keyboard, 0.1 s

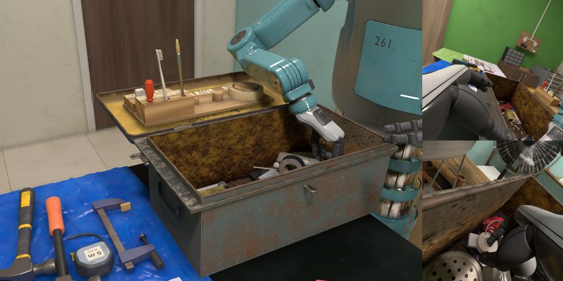R 280 496 873, 8 99 7, 69 0 -73, 8, tips 15 30 125, 16 63 126, 6 44 74. L 357 316 683, -60 39 70, 79 12 61, 96, tips 15 12 123, 21 -106 124, 4 -106 125. Base. Camera 1321, 1 45 89, 100 -2 0

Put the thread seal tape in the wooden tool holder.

R> f3
